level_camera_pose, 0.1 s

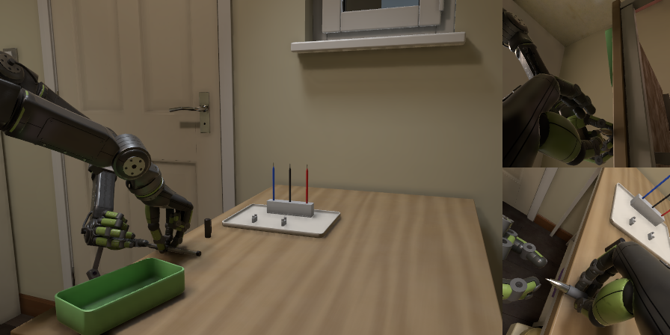R -178 303 859, -1 100 0, 50 0 87, 6, tips 13 34 124, 22 54 125, 4 54 124, -11 43 56, -22 42 51. L -248 306 886, 91 -2 -41, 38 44 81, 31, tips 15 -24 125, 24 -69 125, 6 -72 125, -10 -40 66, -21 -39 60. Base. Camera 317, 0 17 99, 100 2 0
R455576465499600500550500587006t500500500i500500500m500500500r500500500l500500500 L438576472591498459538544581031t500500500i500500500m500500500r500500500l500500500 B500500500

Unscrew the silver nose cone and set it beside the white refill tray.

R455578465499600500549500587000t506532486i499484494m501489495 L438576471591498457543508590027t500499499i500503500m500503500
